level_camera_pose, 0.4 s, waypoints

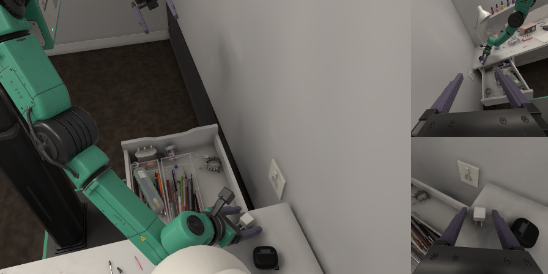R 86 696 397, 59 64 48, 63 1 -78, 60. L -134 412 854, 37 30 -88, -91 32 -27, 80. Camera 820, -1 72 70, 100 2 0
R522674349559564548563501422060 L466603464537530412409532473080

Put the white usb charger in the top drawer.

R521674349560564548563500422020 L466603464537529412409532473080
